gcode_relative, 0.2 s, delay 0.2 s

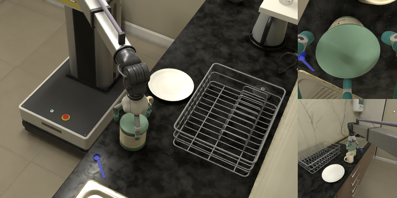R 563 669 113, 1 0 -100, -16 99 0, 119, tips 0 -67 147, 58 34 146, -58 34 147. Camera 1471 1120 1344, -62 -27 -73, -46 88 6

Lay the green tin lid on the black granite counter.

G91 G1 X-0.3 Y0.4 Z-0.1 A-0.8 B-0.7 C0.0 S119.1
